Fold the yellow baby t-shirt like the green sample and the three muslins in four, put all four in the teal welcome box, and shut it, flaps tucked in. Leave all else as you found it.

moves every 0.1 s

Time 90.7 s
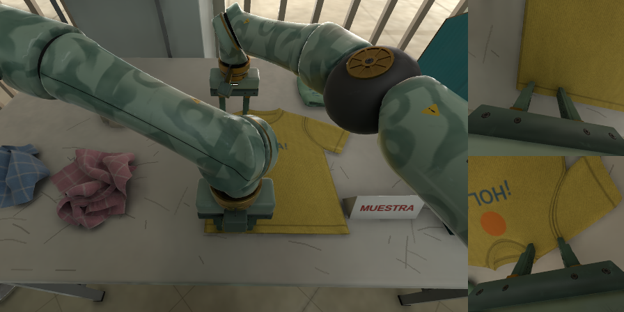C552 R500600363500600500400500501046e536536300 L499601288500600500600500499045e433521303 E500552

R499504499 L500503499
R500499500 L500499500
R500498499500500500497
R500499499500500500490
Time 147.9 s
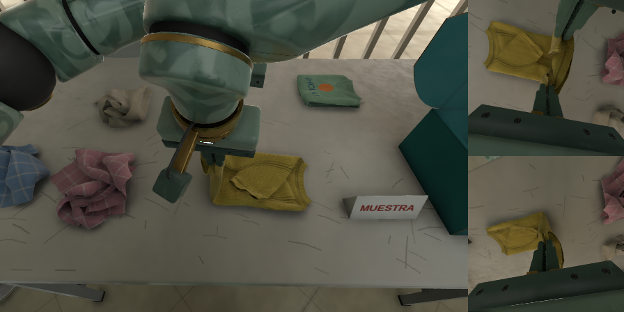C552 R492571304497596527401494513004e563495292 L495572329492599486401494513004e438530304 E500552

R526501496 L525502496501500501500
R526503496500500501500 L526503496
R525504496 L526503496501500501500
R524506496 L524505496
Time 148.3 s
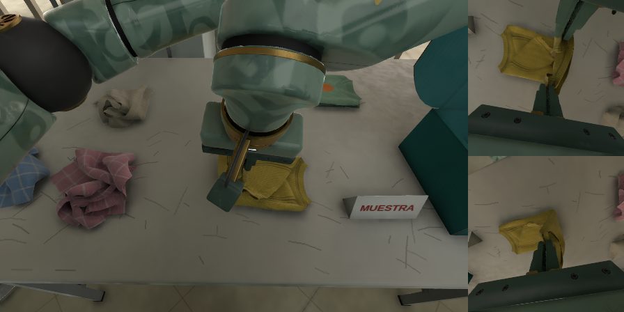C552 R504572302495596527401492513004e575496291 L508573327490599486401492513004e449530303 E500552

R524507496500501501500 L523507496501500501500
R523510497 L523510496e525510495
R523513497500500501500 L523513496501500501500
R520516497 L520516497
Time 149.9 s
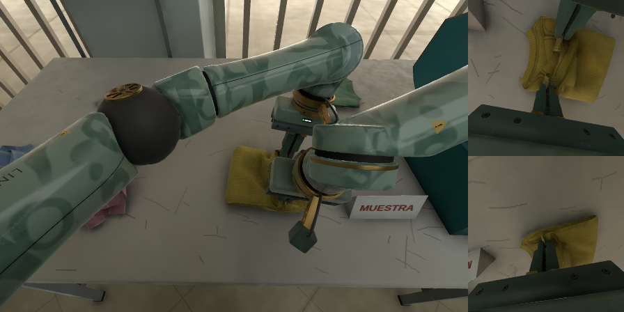C552 R524595299491596528402487513004e593510291 L527596325486598489402487513004e471545297 E500552

hold
L500499499
hold
L500499499
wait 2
R500500500500500498504 L501499499500501499510
R501500499500500496510 L501500499500501497500
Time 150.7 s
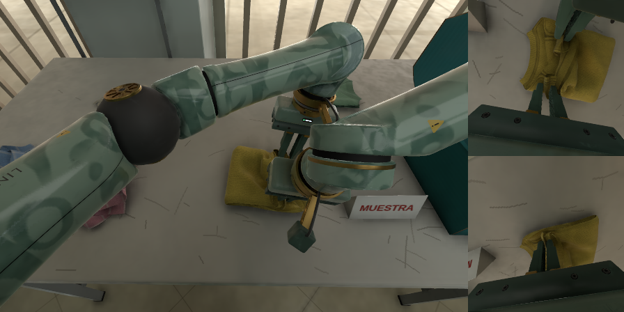C552 R524595299493596528402489513013e592510291 L527595324487598489402488513014e471545297 E500552

R502500499500500495500 L502500499501500495500
R503500499500500493509 L503500499501500493508
R504500499500500493500 L504500499500500493500
R504500499500500493500 L504500499500500493500
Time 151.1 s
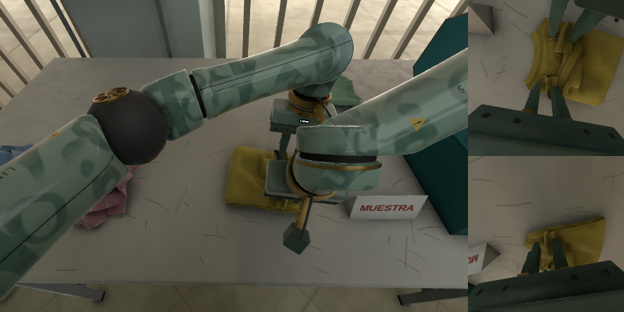C552 R525595299502596527401498513023e587507293 L529596324496599490401497513022e467547298 E500552

R505500499500500494500 L506499499500501494500
R507500499500501495500 L506499499500500495500
R509499498500501496500 L508499498500500496500
R510499498500500496500 L510500498500500496500
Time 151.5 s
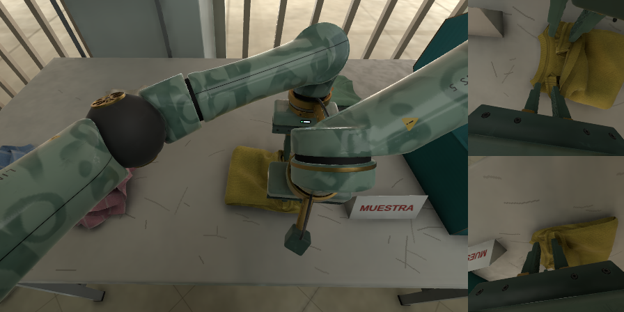C552 R529595299509596527401505514023e585505293 L532596324503599490401505514022e465549298 E500552

R510500498500500496500 L511500498500500496500
R510500498500500496500 L510500498500500496503
R510499498500500496500 L510499498500500496500
R510499498500500496503 L510499498500500495500
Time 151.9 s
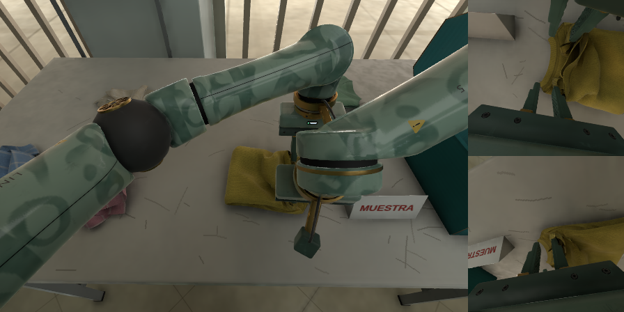C552 R533595298514595527402511514023e585504292 L536596323509599489401511514025e467550298 E500552

R509498498499500496500 L510498498500500496500
R508496499 L509495498500500496500
R508490499498500499500 L508490498501500496500
R507484498498500500500 L506486499500500496503
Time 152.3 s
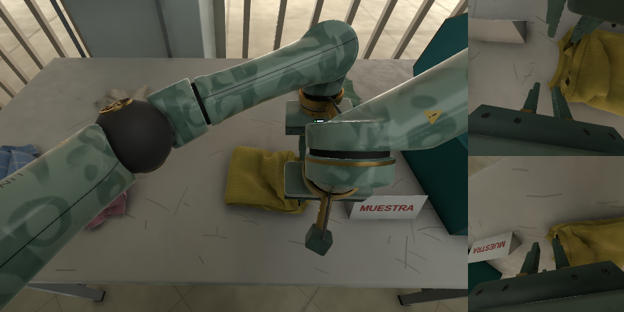C552 R537592297517595525402514513026e587501290 L540593323515598490402517514026e467550297 E500552

R505480498497501502500 L502481500500498498500
R503478499497501503504 L497478502499496500500
R502475500496500504500 L491475505499494501500
R502474500496500505500 L486473507499493502503
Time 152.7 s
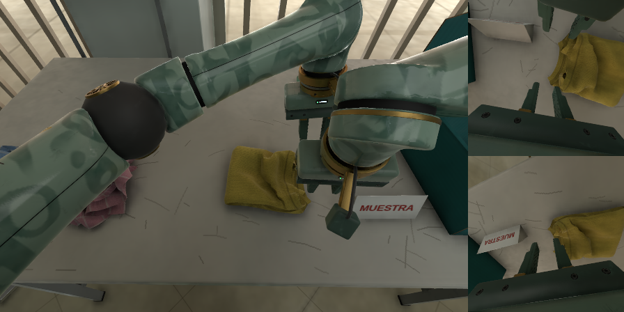C552 R538582297512597520401509513030e595498283 L538583324516598490402517507031e466545299 E500552

R502477500497501505500 L484477505499493502500
R502482500497501503500 L483483503499492502500
R502487500497500502500 L481488501500490503500
R502489500497500501503 L478490501500488503500
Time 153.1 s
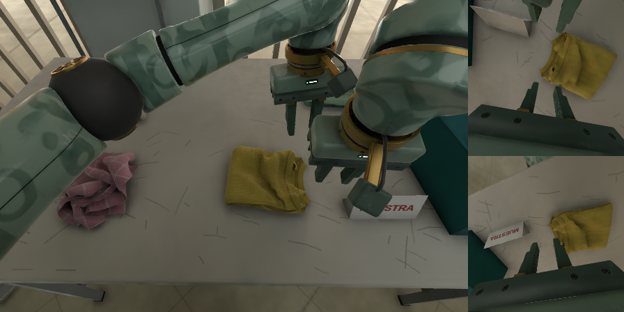C552 R539575297507599515401505513030e602496278 L530576326514599492401514493031e460539301 E500552

R503490501498500501500 L477491500500488503500
R503490502498500501503 L475492499500489503503
R504491502497500501500 L473492499500489503500
R503491502 L471492500500489502500
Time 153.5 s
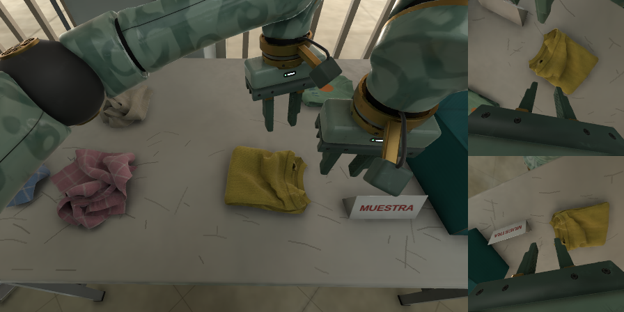C552 R540571298505599512401504513034e604496275 L521573326512599494403510478034e449535304 E500552

R503492502498501500500 L469493500500488503500
R504492503498501501500 L467494499500488503500
R505493504498500501503 L465494499500489503500
R504493504498500501500 L463494499500489503503
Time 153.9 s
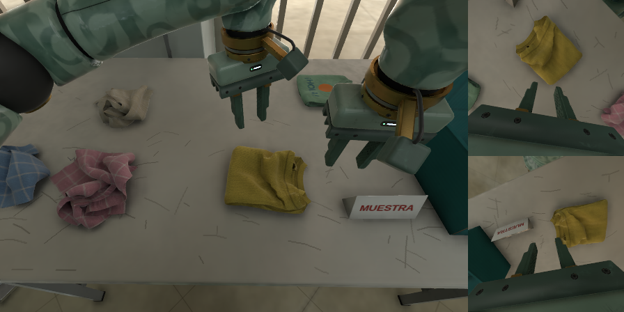C552 R542568300504600509401502513037e606496273 L504570326509600498409507459035e435531304 E500552

R504494504497500500500 L460494499499488503500
R504494504497500500500 L458495499499488503500
R505495505498500501500 L457496500500489503500
R505496506498500501500 L455497499500489503500
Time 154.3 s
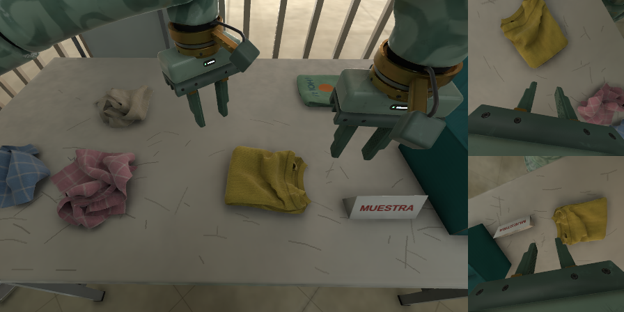C552 R544565302502600505401502513037e608496272 L486568326505600499418504443037e419527302 E500552

R505496506498500501503 L452496499500488503500
R505497506498500501500 L450497499500488503503
R506498506498500501500 L448498499500489503500
R506498506498501500500 L449498499500489503500
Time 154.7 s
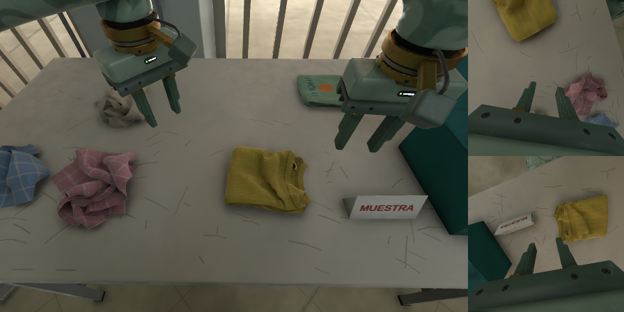C552 R547564305500600501401500513040e609497271 L464567326502600500429502430040e402525295 E500552

R504498505498501500500 L458499499500491502500
R503499504 L470499499500494502500
L485499499
hold
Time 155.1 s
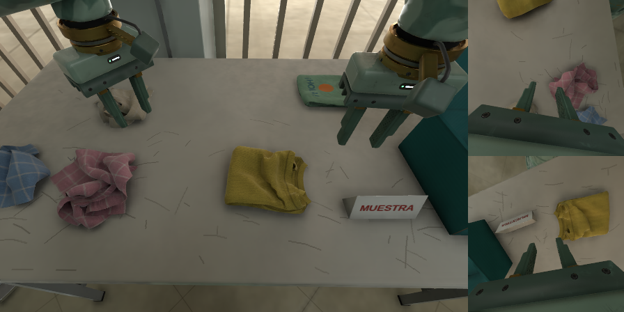C552 R548564307500600500401500514040e609498272 L453566325500600500434500425040e392524289 E500552

hold
hold
R497499500501504500500 L496500499500498500500
R494500501501508499500 L492500499500496500500
R490500501501512499500 L487499499500495500500
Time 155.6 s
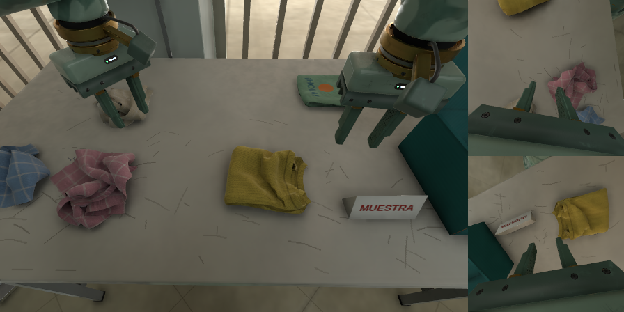C552 R547564307501600500402501520040e608497272 L452566325500600500437500423040e391524288 E500552

R488500501501515499500e487493506 L485499499500494500500e491503493
R488500501502517498500e485492507 L485498498500493500500
R488499502502517498500 L485499498500493500500
R488499502502517499500 L485499498500494500500
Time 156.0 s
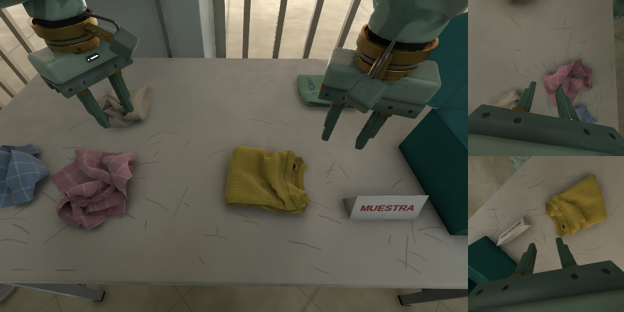C552 R542564308504600502410503543040e602494276 L445566325500600500444500417040e387525285 E500552

R488500502502517499500 L485499499500494500500
R488501502502517498500 L485499499500493500500
R488501501501517498500 L485499498500493500500
R489500501502516499500 L486499498500493500500
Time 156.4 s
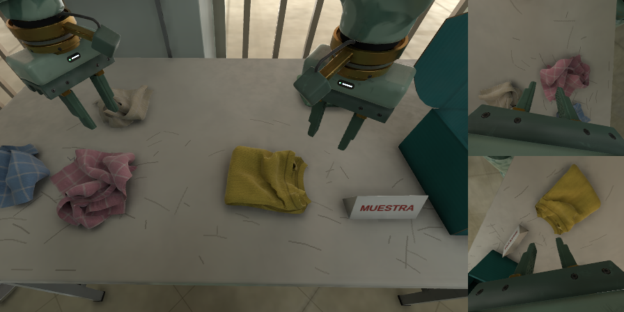C552 R536564309508600502424504565040e596493279 L439566324500600500453500412040e383525281 E500552

R489500501502516499500 L487499499500493500500
R489500501502517499500 L487499499500494500500
R488501501502517498500 L486499498500494500500
R488501501501516498500 L487499498500493500500
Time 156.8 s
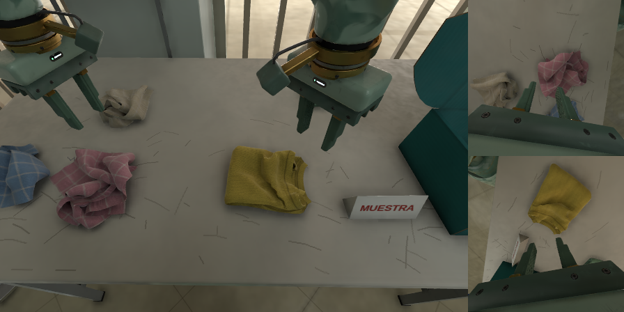C552 R531565310511599503443504582040e590492282 L432566324500600500462500407040e379525277 E500552

R489501501501516499500 L487499498500493500500
R490501502502517499500 L488499499500493501500
R489501501502517498500 L488499499500494501500
R489501501502517498500 L488499499500494500500
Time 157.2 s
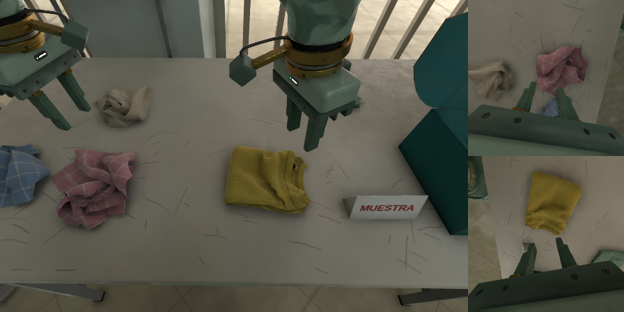C552 R526565311514599501466504594040e583492285 L427565324500600500472500404040e377525274 E500552

R489501501502516499500e485497503 L488499498500493500500
R489501501502516499500 L489499498500493500500
R490501500502517498500 L489500498500493500500
R490501500502517498500 L489500499500493500500
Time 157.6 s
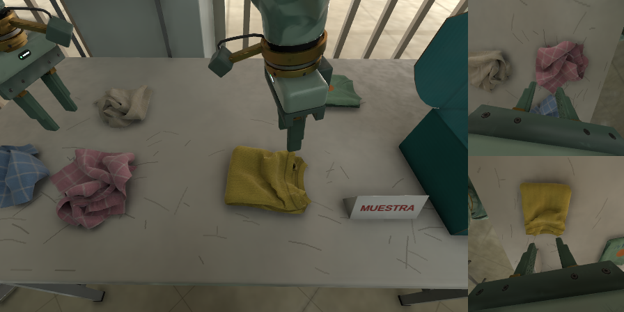C552 R522566311517598500492501600040e577491287 L422565323500600500482500402040e374525271 E500552

R490501501501515499500 L490499499500494500500
R494500500501509500500
L499499499500499500500
R501500499500500500500
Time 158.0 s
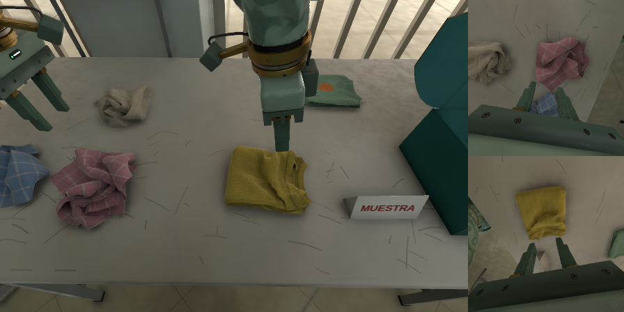C552 R519566311518598499506500600040e573491288 L419565323500600500488500401040e373525269 E500552

hold
R499500500500501500500 L499500500
R496500500501508499500 L496499500500497500500
R493501501503514498500 L493499499500495500500
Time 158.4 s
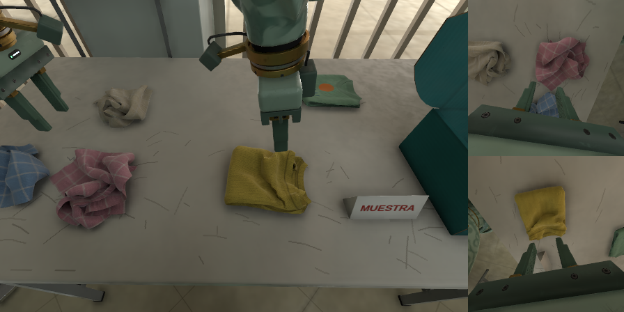C552 R518566312519598498511500599040e572492289 L418565323500600500490500401040e373525269 E500552

R491502501504516498500 L491499498500494500500
R490503500504517498500 L490500498500493501500
R490504500505516498500 L491500499500493501500
R490504501505516498497 L491500499500494500500
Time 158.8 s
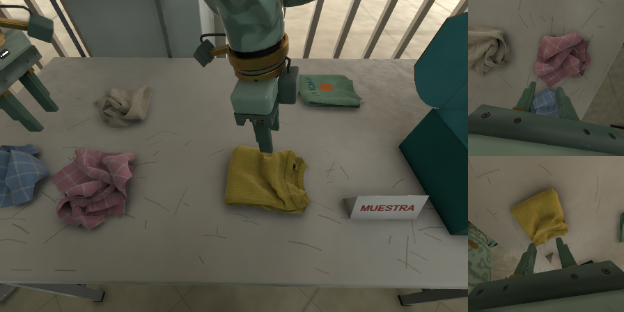C552 R514568312522598499536493593040e566492290 L414565323499600500500500400040e372525267 E500552

R490505500505516498497 L491499499500493500500
R490505500505516498500 L491499498500493500500
R490506501505516498500 L492499498500493500500
R490507500505516498500 L492500499500494500500
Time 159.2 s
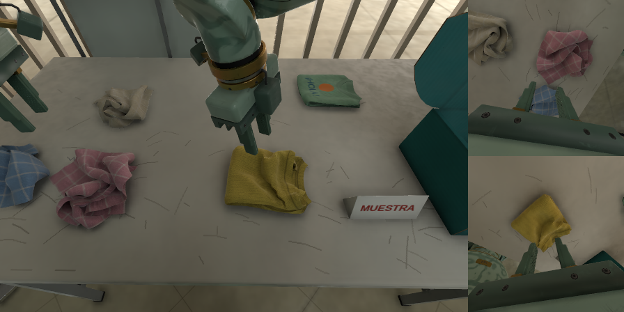C552 R510570313525597500557485581037e560493291 L411565322500600500510500400040e370525264 E500552

R491507500505516498500 L491500499500494500500
R491507500505516498500 L492500498500493500500
R490508500505516498500 L492500498500493500500
R491509500505516498500 L492500499500494500500
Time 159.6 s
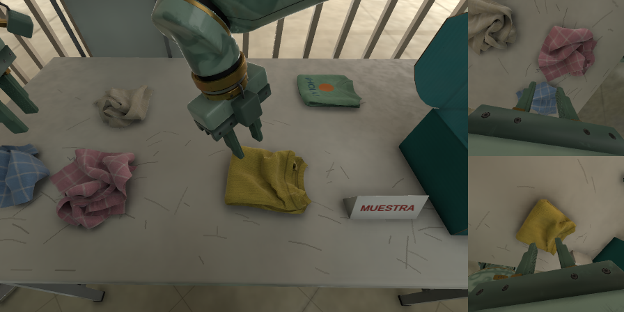C552 R505574313529596500574477563037e553495292 L407565322500600500520500402040e369525262 E500552

R491509501505516498500 L493500499500494500500
R491509500504516498500 L493500499500493500500
R491509500505516498500 L493500498501493500500
R491510500505516498500 L493500498501493500500
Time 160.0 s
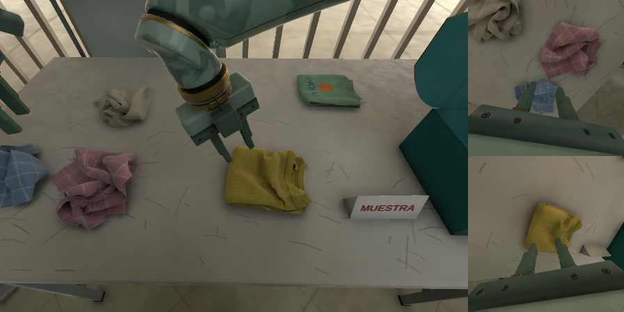C552 R502578314532595499587471541037e547499293 L403566321500600500530500405040e368526260 E500552

R491511499505516498500 L494499499500493500500
R491511500505516498500 L494500499500494500500
R491510500505516498500 L494500499500494500500
R491511499505516498500 L494500498500493500500
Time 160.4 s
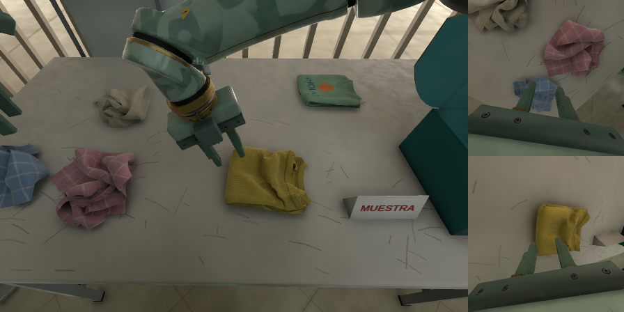C552 R497583314535594498592465516037e541503294 L401566321500600500539500408040e367526259 E500552

R492511500505516498500 L495500498500493501500
R492511500505515499500 L495500499500494501500
R493508500504512499500 L496500499500495500500
R496506500502508499500 L498500499500496500500
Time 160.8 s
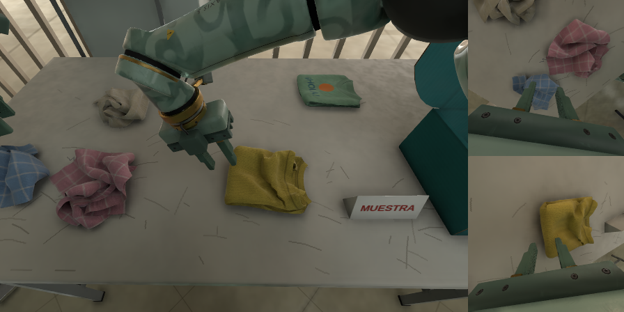C552 R494588314537593496592463493037e535507294 L398566321500600500548500412040e367526258 E500552

R498503499501504500500
hold
L500499499
hold
